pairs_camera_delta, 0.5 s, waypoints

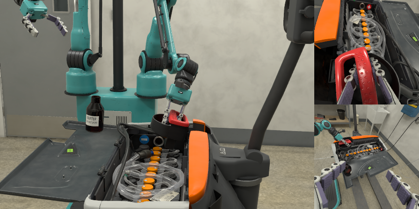R -383 -254 1436, 58 75 -32, -63 16 -76, 116. L 43 84 1440, -29 89 -35, -94 -33 -4, 22. Camera 502, 2 -97 -25

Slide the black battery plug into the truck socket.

R: position x=+0 y=+0 z=+0 | L: position x=+30 y=-2 z=-35 rotation rx=-6.1 ry=+4.0 rz=-11.9 grip=-22
